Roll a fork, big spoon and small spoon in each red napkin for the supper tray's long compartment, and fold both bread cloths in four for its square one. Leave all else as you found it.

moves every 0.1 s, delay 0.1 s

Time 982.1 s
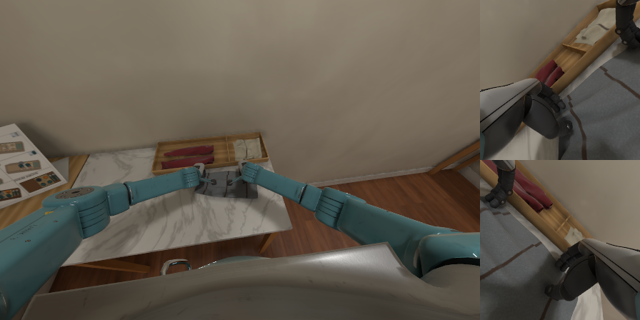C552 R504668355500600502486498599037t516519624i521570625m504572625e562596287 L454668351500600502514502401022t515471622i521436624m504431624e416582280

Rt500503500i500498500m500497500 Lt500504501i500499501
Rt500499500 Lt500506502i500498502
Rt499498501i500501501 Lm500501501
hold
Rm500499500
R500500500i500499500 L500501499499500500500t499505502i500495501m500498501
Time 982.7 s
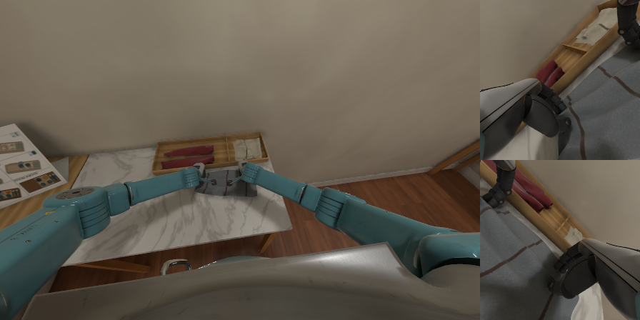C552 R504668355500600502486498599026t516526623i521566625m504568625e562596287 L454668352500600503514503401018t516469623i521438624m504435625e416582279

R500499500 L500500499t499506502i500494501m500497501
R500497500499500500500 L500497499499500500500t499510502i500489501m500492501
R500494500 L499495500t500505500i500495500m500496500
R500492501499500500500t500499500 L499493500499500500500t500507500i500495500m500495500e497493504
R500493501499500500500 L500493500498500500500t500501500i500499500m500499500
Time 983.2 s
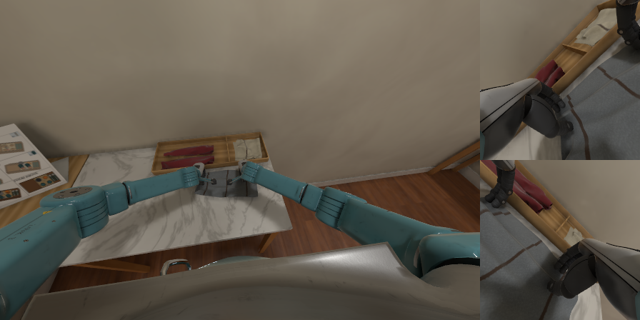C552 R504667355500600501486499599026t515525624i521566625m504567625e563596287 L454667351500600501514502401033t515477625i521429625m504429626e415582279

R501492500499499500500t500498500i500503500m500502500 L500491500t500503500i500497500m500497500
R502490500t500498500i500505500m500504500 L500490499499501500500t500502500i500497500
R502488500500498500500t500494500i500509500m500508500 L500488498500502499500m500498500
R502487500500497500500t500497500i500505500m500504500 L499487497500503500500t500502500i500498500m500498500
R503487500499496500500t500495500i500506500m500505500 L499487497500504500500t500502500i500498500m500498500
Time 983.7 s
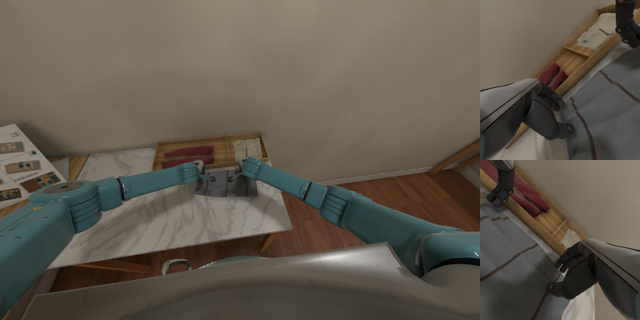C552 R504662355500600500484500599034t515522624i521570625m504571625e565595288 L454662350500600500512500401040t515481624i521425625m504426625e412578280

R504488500499494500500 L500489497500506500500t500503500i500498500m500498500
R505491499500490500500t500497500i500503500m500504500 L500491495500510500500
R505493498500486500500t500497500i500502500 L500492492500514500500i500498500m500498500
R506493497500484500500 L500493491500517500500i500499500
R506493497500482500500i500502500m500502500e520489507 L500494491500518500500t500502500i500498500m500498500
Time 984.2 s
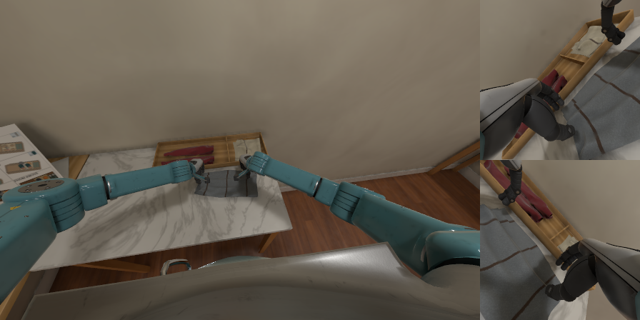C552 R506656355500600500469500595045t515517624i521577625m504577625e572593290 L454657348500600500497500400046t515484624i521423625m504423626e405574279

R506494497500482500500e519487508 L501494491499518500500i500499500
R506494497500482500500t500498500i500502500 L501494491499518499500i500498500m500498500
R506494497499482500500 L500494491500518499500i500499500m500499500e490483503
R506494497499482500500i500502500m500502500 L500494491500518500500t501502500i500498500m500499500
R506494498499482501500 L501494491499518500500i500499500
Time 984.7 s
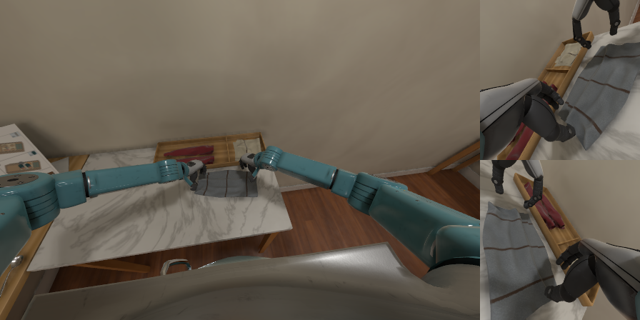C552 R510653353500600500440500580050t515514624i521579625m504579625e582586294 L454653343500600500464500407050t515485624i521421625m504420626e399567279

R506494498500482501500t500498500i500502500 L501494491499518500500i500498500m500498500
R506494497500482500500 L501493490500518500500t500501500i500499500
R506494497500482500500m500501500 L501493490500518500500t500502500i500498500m500498500
R506494497499482500500i500501500 L501494490499518499500i500499500
R506494498499483500500t501499500m500502500 L501495492499516499500i500499500
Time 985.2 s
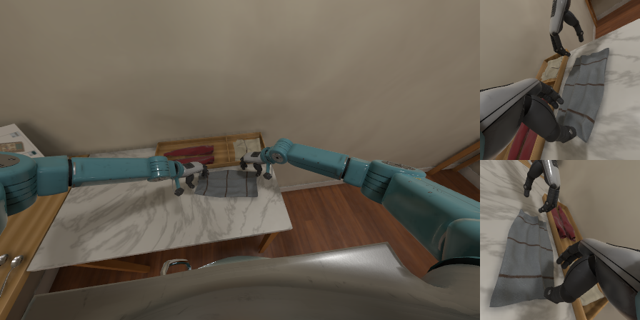C552 R513649352500600500415500553054t515513624i521581625m504581625e588578298 L455650337500600500433500426054t515488624i521419625m504418626e398553285

R505495498500487500500 L500495494500512500500
R503497498500491500500 L499496496500509501500
hold
hold
L500501499499500500500
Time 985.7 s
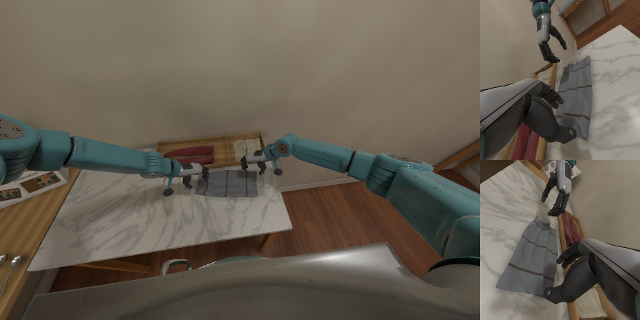C552 R515648351500600500407500538055t515512624i521582625m504583625e588576299 L455648335500600500421500438055t515488624i521418625m504418626e403544290

hold
hold
R498500501500498500500 L503500500500502500500
R496501502500497500500t500499500i500501500 L505500499500505500500t500501500i500499500m500499500
R495501504500496500500 L506501499500508500500e508497504
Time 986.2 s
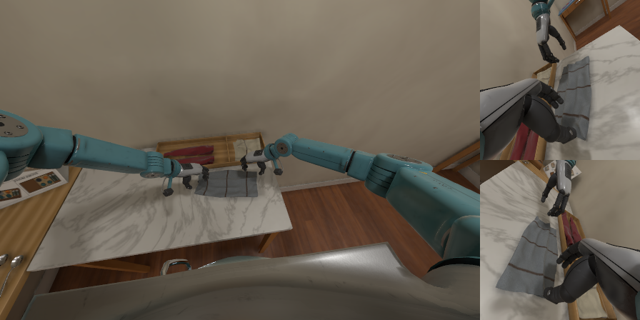C552 R514648351500600500407500537055t515512624i521582625m504583625e588576299 L455648335500600500421500439055t515488624i521418625m504418626e405543291

R493501504500496500500 L508501498500509500500
R492501504500495500500t500499500i500501500m500501500 L508502497500510500500t500501500i500499500m500499500e505504502
R490501505500494500500 L510502496500513500500e507505503
R488502506500493500500t500499500i500501500 L512503496500515500500t500501500i500499500m500499500
R487503507500492500500t500498500i500501500m500501500 L513503496500517500500t500501500i500499500m500499500
